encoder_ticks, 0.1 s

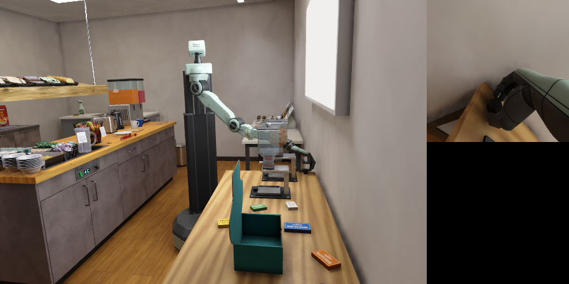R joints -50 43 41 2 -36 -26, 590 619 30, 33 4 -94, 34 93 15, 42, tips 20 24 149, 31 85 150, 8 85 150, -13 48 79. Torso joints 625. Base. Camera 2374 -206 607, -97 12 -19, 13 99 -4
1480,2534,2517,2075,1644,1752,42,20,24,149,31,85,150,8,85,150,-13,48,79,625,0,0,2048

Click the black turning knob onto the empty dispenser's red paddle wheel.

1480,2534,2518,2075,1643,1752,35,20,28,149,31,81,150,8,80,150,-13,48,80,625,0,0,2048
